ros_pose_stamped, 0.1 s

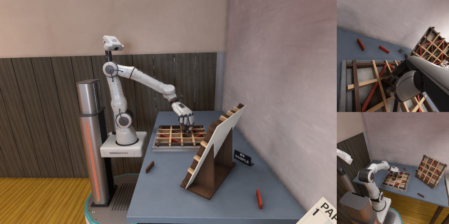R 499 -62 57, 5 -5 -100, 68 -72 8, 11, tips 21 50 176, 33 82 178, 9 83 178, -14 61 81, -31 59 73. Base. Camera 428 -1278 554, -4 96 -29, 100 3 -3
pose: {position: {x: 0.4991, y: -0.0620, z: 0.0571}, orientation: {x: 0.929, y: 0.369, z: 0.014, w: 0.035}}
gripper: {position: 0.0107}
thumb: {thumb_x: 0.0212, thumb_y: 0.0504, thumb_z: 0.1763}
index: {index_x: 0.0333, index_y: 0.0823, index_z: 0.1781}
middle: {middle_x: 0.0090, middle_y: 0.0825, middle_z: 0.1780}
ring: {ring_x: -0.0140, ring_y: 0.0605, ring_z: 0.0807}
little: {little_x: -0.0311, little_y: 0.0588, little_z: 0.0733}
base: {forward: 0.0000, left: 0.0000, turn_left: 0.000}

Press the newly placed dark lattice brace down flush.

pose: {position: {x: 0.4986, y: -0.0631, z: 0.0700}, orientation: {x: 0.929, y: 0.369, z: 0.014, w: 0.035}}
gripper: {position: 0.0122}
thumb: {thumb_x: 0.0211, thumb_y: 0.0494, thumb_z: 0.1764}
index: {index_x: 0.0333, index_y: 0.0822, index_z: 0.1781}
middle: {middle_x: 0.0090, middle_y: 0.0835, middle_z: 0.1780}
ring: {ring_x: -0.0140, ring_y: 0.0575, ring_z: 0.0897}
little: {little_x: -0.0301, little_y: 0.0558, little_z: 0.0803}
